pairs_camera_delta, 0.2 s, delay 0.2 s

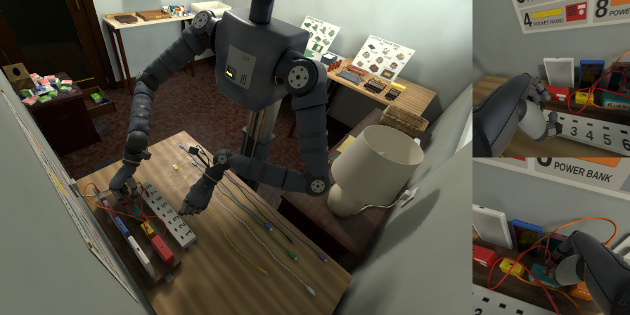R -380 160 806, 18 89 41, -72 40 -56, 0, tips 15 38 124, 17 54 125, 7 45 64, -10 42 56, -22 41 51. L -189 174 783, -59 59 55, 18 -57 80, 12, tips 18 -28 106, 17 -67 107, 6 -43 74, -10 -40 66, -21 -39 60. Base. Camera 856, 12 -68 -72

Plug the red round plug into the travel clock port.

R: position x=-1 y=+5 z=+6 rotation rx=-0.1 ry=-0.1 rz=+0.0 thumb thumb_x=+1 thumb_y=+10 thumb_z=-4 index index_x=+2 index_y=-9 index_z=-3 middle middle_x=+0 middle_y=+0 middle_z=+0 ring ring_x=+0 ring_y=+0 ring_z=+0 little little_x=+0 little_y=+0 little_z=+0 | L: position x=+0 y=+0 z=+0 thumb thumb_x=+0 thumb_y=+0 thumb_z=+0 index index_x=+0 index_y=+0 index_z=+0 middle middle_x=+0 middle_y=+0 middle_z=+0 ring ring_x=+0 ring_y=+0 ring_z=-1 little little_x=+0 little_y=+0 little_z=+0 | base forward=+0 left=+0 turn_left=+0.0
